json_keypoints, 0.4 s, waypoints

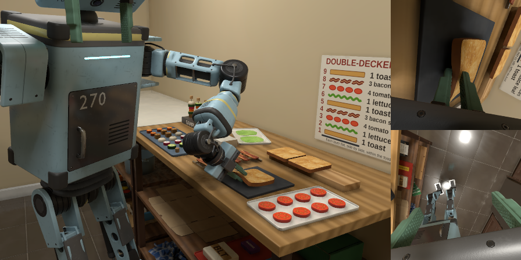R 360 -240 467, 0 0 -100, 0 -100 0, 110. L 419 248 35, 36 68 -64, 31 56 76, 14. Base. Camera 854 -691 457, -53 81 -25, 84 54 0
{"right": {"points": [359.2, -240.0, 586.9, 359.5, -175.0, 466.9, 359.6, -305.0, 466.9]}, "left": {"points": [375.9, 166.6, 112.4, 424.1, 257.4, 48.1, 413.4, 238.0, 21.9]}, "base": [0.0, 0.0, 0.000]}

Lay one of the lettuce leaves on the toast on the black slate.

{"right": {"points": [358.7, -239.6, 587.5, 358.7, -174.7, 467.4, 358.7, -304.7, 467.5]}, "left": {"points": [375.3, 166.5, 115.9, 425.2, 259.8, 55.2, 411.5, 234.9, 21.6]}, "base": [-0.1, 0.0, 0.000]}
